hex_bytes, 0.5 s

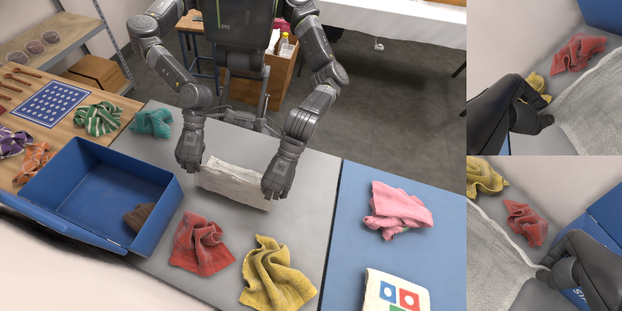R -115 606 348, -2 100 -8, -21 -8 -97, 0, tips 13 38 125, 17 51 126, 4 51 125, -12 47 122, -28 49 109. L 100 606 267, -3 100 -7, 48 8 87, 0, tips 16 -36 125, 19 -52 126, 4 -51 125, -12 -47 122, -28 -49 109. Base. Camera 1514, 0 84 54, 100 0 0

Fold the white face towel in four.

8326AA8FC68D7F47FAFFF8008008008008008008008008008008008008008008008359648F597E80F7CFFFF800800800800800800800800800800800800800800800800800800
